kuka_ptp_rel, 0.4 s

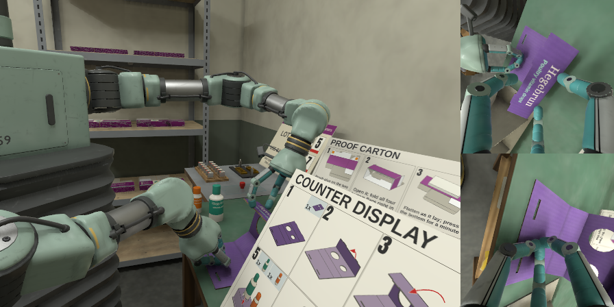R joints 63 -2 -93 91 -145 63 -143, 400 245 14, 11 59 -80, 69 54 49, 0, tips 0 -1 143, 8 7 146, -6 9 145. L joints 96 55 -108 80 -93 102 98, 475 345 130, -26 -31 -91, -36 91 -21, 74, tips 0 45 146, 38 -22 146, -41 -21 146. Torso joints 367. Base. Camera 730 -273 413, -50 84 -22, 86 52 3

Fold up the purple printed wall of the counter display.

R: PTP_REL {A1 -0.24, A2 -0.04, A3 0.00, A4 -0.30, A5 -0.03, A6 -0.15, A7 -0.20}
L: PTP_REL {A1 1.61, A2 1.65, A3 -0.03, A4 8.64, A5 1.00, A6 -2.92, A7 8.04}
L: GRIP(79.2)
L: SET_thumb({thumb_x 0.0, thumb_y 3.6, thumb_z 0.5})
L: SET_index({index_x 2.7, index_y -2.1, index_z 1.1})
L: SET_middle({middle_x -3.3, middle_y -1.2, middle_z -0.2})
SET_torso({t1 1.8})
